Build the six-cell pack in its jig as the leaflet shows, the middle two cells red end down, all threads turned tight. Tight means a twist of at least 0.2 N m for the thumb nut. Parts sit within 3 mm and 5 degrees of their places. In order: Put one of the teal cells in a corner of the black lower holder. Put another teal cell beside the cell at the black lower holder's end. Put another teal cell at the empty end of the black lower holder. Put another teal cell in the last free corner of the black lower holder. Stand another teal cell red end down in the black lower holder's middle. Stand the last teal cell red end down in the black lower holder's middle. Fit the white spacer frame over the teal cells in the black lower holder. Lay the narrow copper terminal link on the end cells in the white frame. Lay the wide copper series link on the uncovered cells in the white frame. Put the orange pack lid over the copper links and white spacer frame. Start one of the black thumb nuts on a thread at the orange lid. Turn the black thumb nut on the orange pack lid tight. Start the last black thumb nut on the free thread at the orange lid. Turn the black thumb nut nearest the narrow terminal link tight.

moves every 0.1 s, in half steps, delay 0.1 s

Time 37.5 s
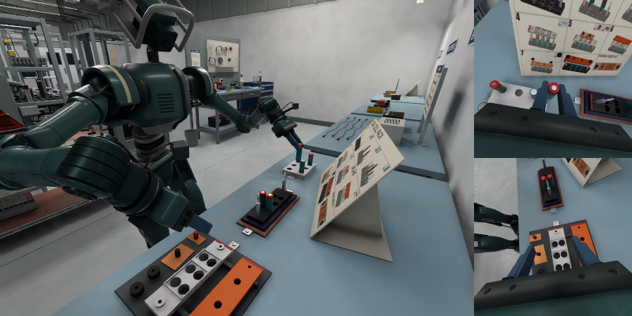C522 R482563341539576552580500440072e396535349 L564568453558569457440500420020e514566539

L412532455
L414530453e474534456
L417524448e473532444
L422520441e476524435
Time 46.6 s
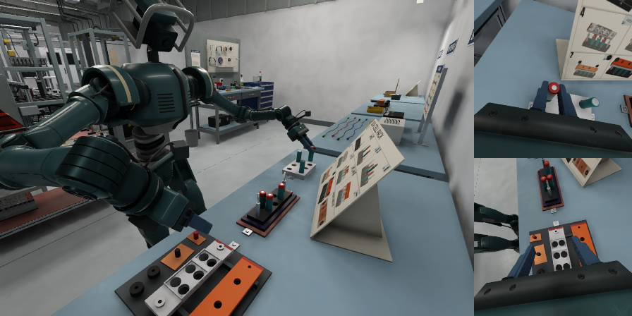C522 R482563341539576552580500440072e396535349 L590574483559567456441500419020e512554563

L457452443e518506464
L443482425e514520453
L438496418e510526445
L434500419e509526441
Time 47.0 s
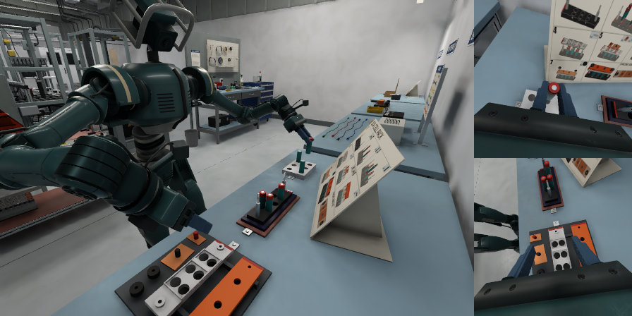C522 R482563341539576551580500440072e396535349 L580566469559568456441500419020e516558553

L431504423e504526442
L424512431e496530446
L418520444
L414528451500502500500
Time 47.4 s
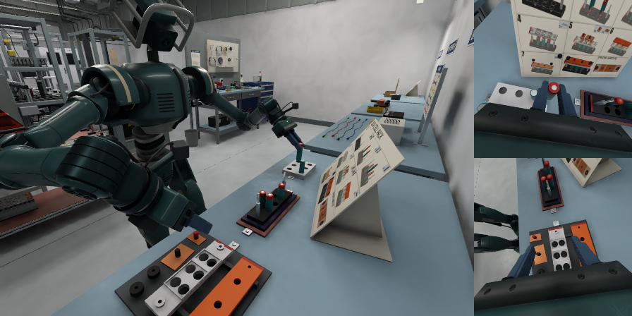C522 R482563341539576551580500440072e396535349 L564568453559568456441500419020e515564541

L412530453
L412530451
L417524446500500502500
L420518440e477530429
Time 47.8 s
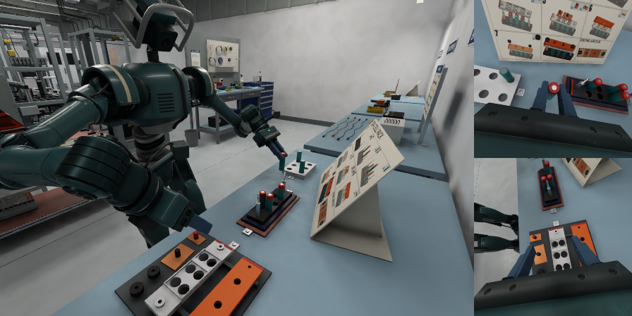C522 R482563341539576552580500440072e396535349 L545575442559568456440500420020e511570531

L428510430e477524419
L439506424e480512414
L466500425e490500423
L491500432e494494436
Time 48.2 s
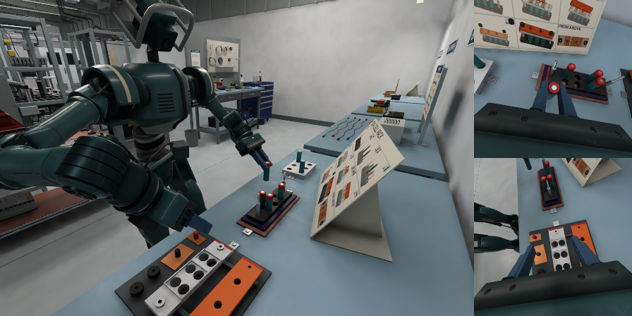C522 R482563341539576551580500440072e396535349 L531577426559568457440500420020e507574514

L518498446
L537500459
L536504473
L521510484
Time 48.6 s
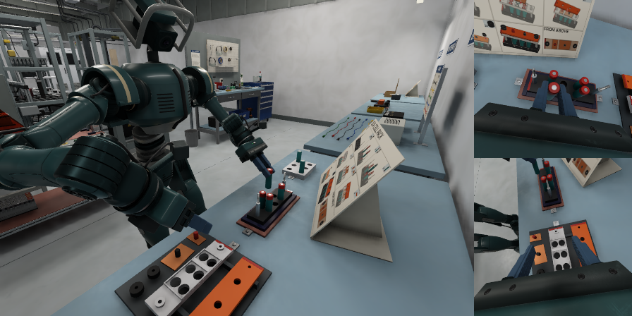C522 R482563341539576551580500440072e396535349 L536577415559569457441500420020e508571506

L509510494
L502508500
L500506500
hold
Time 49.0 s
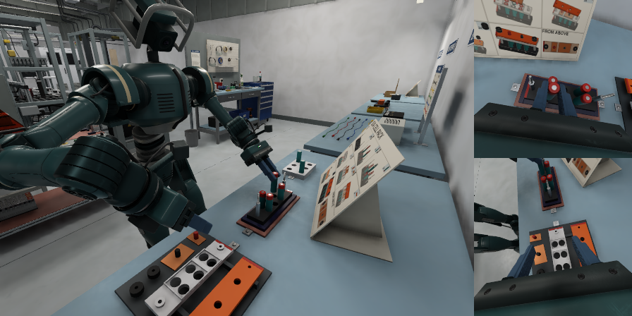C522 R482563341539576552580500440072e396535349 L538579414559568456440500420020e508571506

L500500500
hold
L500502500
L500502500
hold
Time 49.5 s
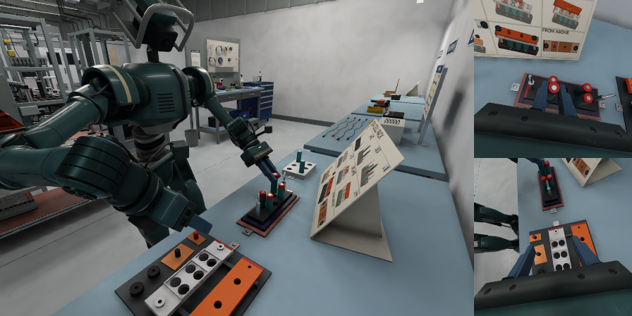C522 R482563341539576552580500440072e396535349 L538580414558568456440500420020e508571506

hold
L502506500500500498500
L502512500
L502514500
L502512500
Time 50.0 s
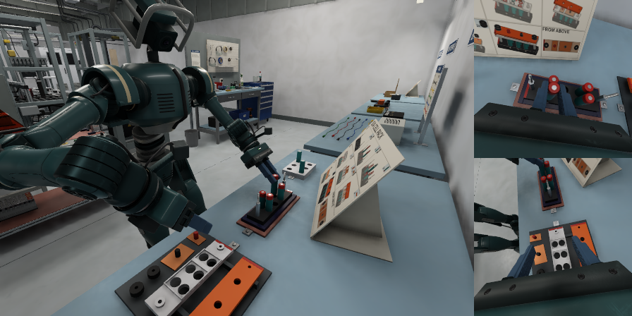C522 R482563341539576552580500440072e396535349 L538582414559568456440500420020e508572507

L500512500
L500516500
L500518500
L498518500
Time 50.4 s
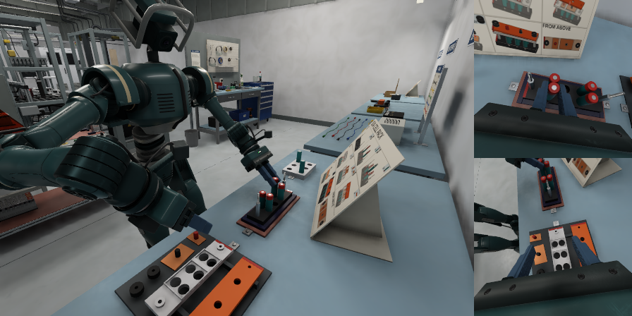C522 R482563341539576552580500440072e396535349 L538585414559568456440500420020e507572508

L498510500
hold
L500500502
hold
L500500500502500500510
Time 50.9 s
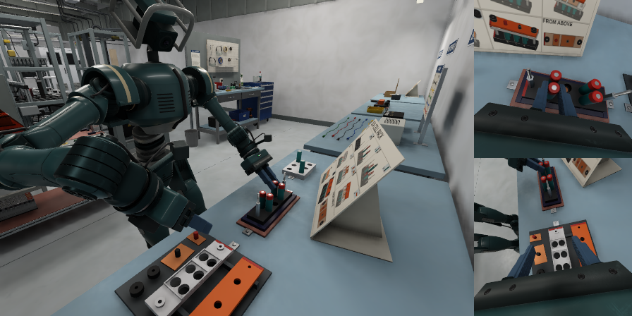C522 R482563341539576552580500440072e396535349 L538587414559568456440500420020e507573508

L500500500502500500508
L500500500500500500500
hold
L500498500
L500488500
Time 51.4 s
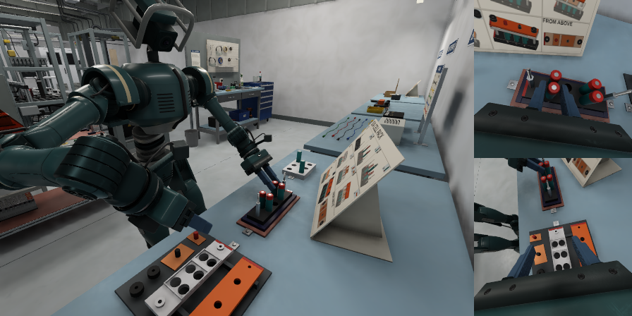C522 R482563341539576552580500440072e396535349 L538587414559568457440501420028e507573508

L500472502
L501448504
L506432511500500500506e516482487
L527440534e521484512
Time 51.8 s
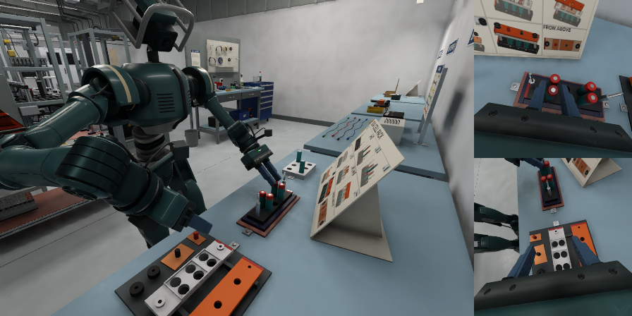C522 R482563341539576552580500440072e396535349 L539581414559568456440501420028e508571507

L546462561502500502500e525488544
L557484577
L560500580500500502500
L560506580500500502500
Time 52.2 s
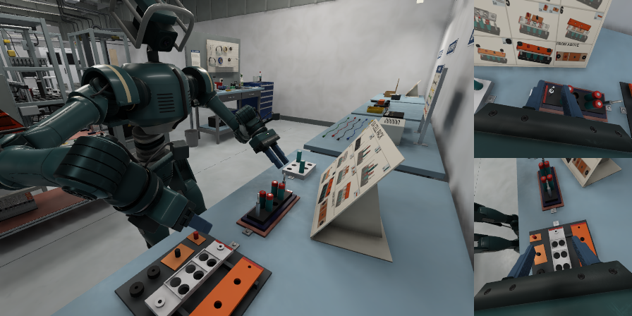C522 R482563341539576552580500440072e396535349 L548571428559569457440501420034e514568520

L562506584e507492580
L560504582502500502500e502490575
L560504580
L562506582500498502500
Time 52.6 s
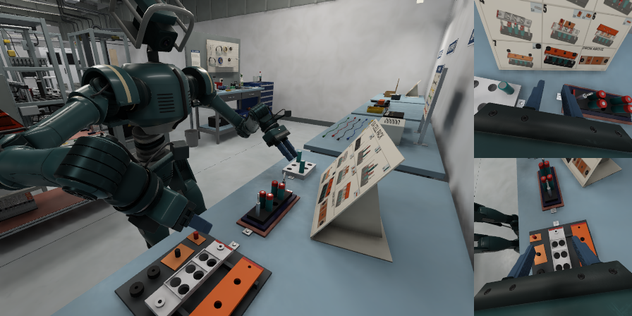C522 R482563341539576552580500440072e396535349 L562572446558570457440500420034e515565538

L559510578
L549518564502500502500
L533528549e487496539
L519532527
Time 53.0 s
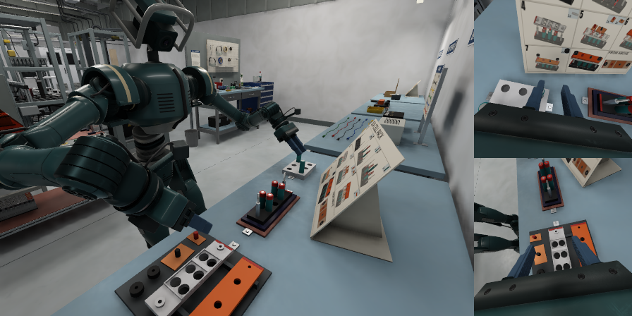C522 R482563341539576552580500440072e396535349 L573575462557571458440500420034e513562550

L508526509
L502516502
L500512500
hold
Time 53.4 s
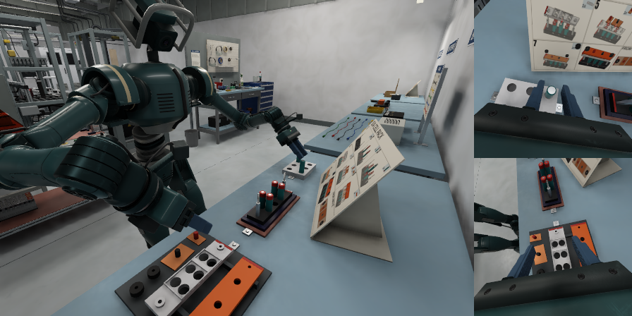C522 R482563341539576552580500440072e396535349 L575579465557570458440500420034e512563552

hold
hold
L500508498500500500495
L502518498
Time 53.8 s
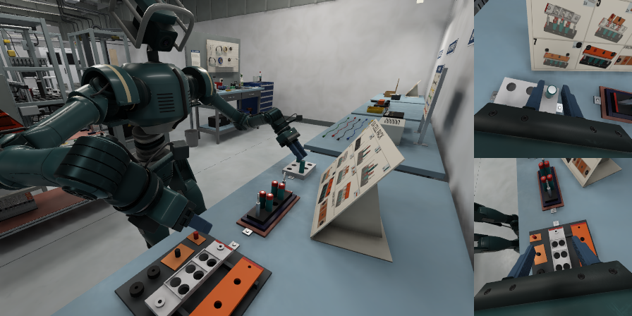C522 R482563341539576552580500440072e396535349 L575581464557571458440500420030e512563552

L502528498
L503532495
L504530497
L502520498
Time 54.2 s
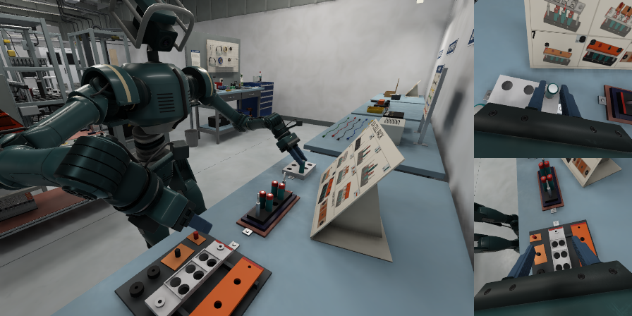C522 R482563341539576552580500440072e396535349 L575587464557571458440500420029e510565551

L500510500
hold
hold
L502500500500500500482
hold
